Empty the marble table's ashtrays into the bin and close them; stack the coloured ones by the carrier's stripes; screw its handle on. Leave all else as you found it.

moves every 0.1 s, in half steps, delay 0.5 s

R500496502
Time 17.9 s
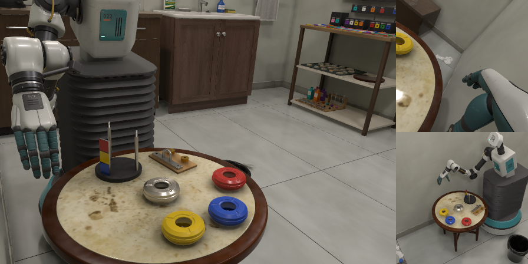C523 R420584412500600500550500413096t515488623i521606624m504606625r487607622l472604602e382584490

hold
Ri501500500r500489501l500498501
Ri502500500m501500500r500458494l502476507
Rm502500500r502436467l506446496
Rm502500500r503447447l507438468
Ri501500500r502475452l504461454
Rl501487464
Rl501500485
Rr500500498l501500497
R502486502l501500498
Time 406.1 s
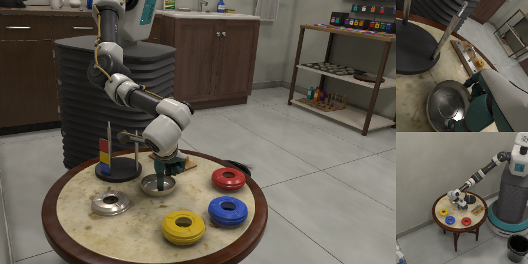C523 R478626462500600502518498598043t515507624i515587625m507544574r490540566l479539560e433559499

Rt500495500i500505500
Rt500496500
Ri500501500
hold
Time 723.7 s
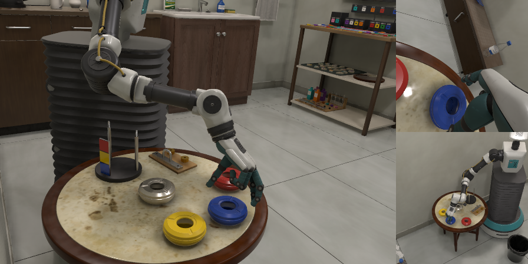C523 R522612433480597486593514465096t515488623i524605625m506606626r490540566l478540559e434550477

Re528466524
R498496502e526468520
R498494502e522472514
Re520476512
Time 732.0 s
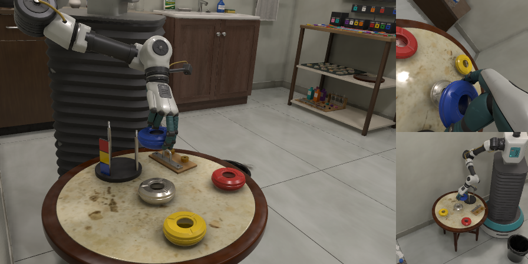C523 R471588463476597501549513414091t515493624i524599625m506600625r490543556l478542551e393515477

R458506528502514502500
R480506514502506502500
hold
R502500502
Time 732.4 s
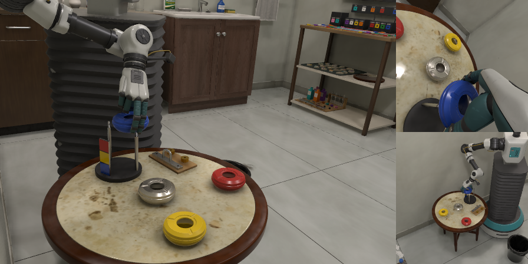C523 R454584474477597506531513406091t515493624i524599625m506600625r490543556l478542551e383504476

hold
hold
hold
Rt500524503i498488502
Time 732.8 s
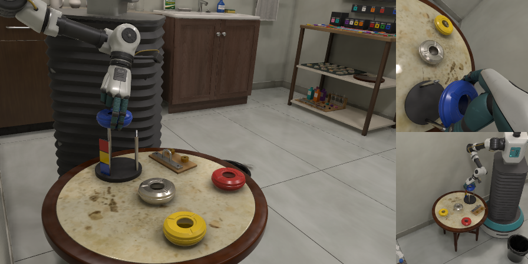C523 R441585482478597510517514402091t515493624i524599625m506600625r490543556l478542551e372508488

R504500502
R506502502
hold
hold
R502498502498502500500
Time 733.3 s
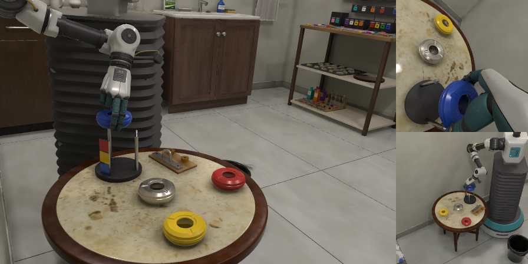C523 R441585482477597510517514402091t515493624i524599625m506600625r490543556l478542551e372509489

R508506502
R514516504500504500500
R512528504
R506534502
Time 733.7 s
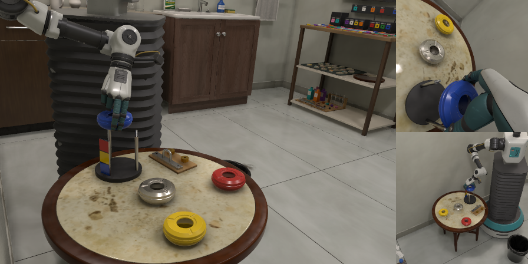C523 R442586482477597510517514402091t515493625i523599625m506600625r490543556l478542551e372510490

R502532502
R500524502
R500514502
hold
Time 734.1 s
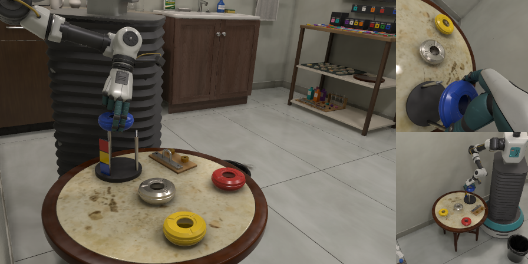C523 R442587482478597510515513402091t515493625i523599625m506600625r490543556l478542551e372515494

Rt499523502
hold
hold
R502504500
